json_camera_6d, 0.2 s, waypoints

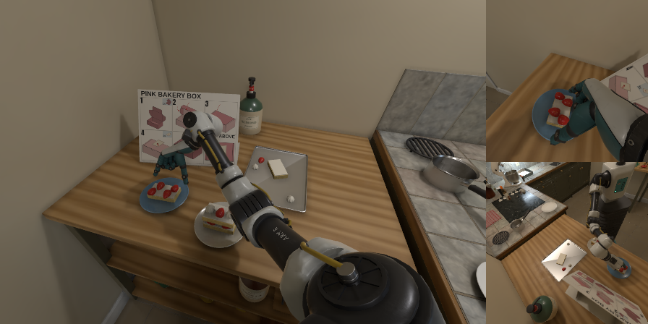R -248 51 706, -19 95 24, -96 -23 17, 71, tips 15 -12 123, 15 104 124, 6 44 74, -10 40 66, -21 39 60. Base. Head -45 37. Camera 1446, 3 -77 -64
{"arm": {"position": [-0.248, 0.051, 0.706], "rotation": [-0.222, 0.198, -0.955, -0.957, -0.231, 0.175], "gripper": 0.071, "thumb": [0.015, -0.012, 0.123], "index": [0.015, 0.104, 0.124], "middle": [0.006, 0.044, 0.074], "ring": [-0.010, 0.040, 0.066], "little": [-0.021, 0.039, 0.060]}, "base": [0.000, 0.000, 0.000], "head": [-0.778, 0.654]}

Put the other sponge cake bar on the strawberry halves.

{"arm": {"position": [-0.240, 0.050, 0.707], "rotation": [-0.270, 0.186, -0.945, -0.940, -0.264, 0.217], "gripper": 0.059, "thumb": [0.015, 0.000, 0.124], "index": [0.015, 0.096, 0.125], "middle": [0.006, 0.044, 0.074], "ring": [-0.010, 0.040, 0.066], "little": [-0.021, 0.039, 0.060]}, "base": [0.000, 0.000, 0.001], "head": [-0.776, 0.654]}
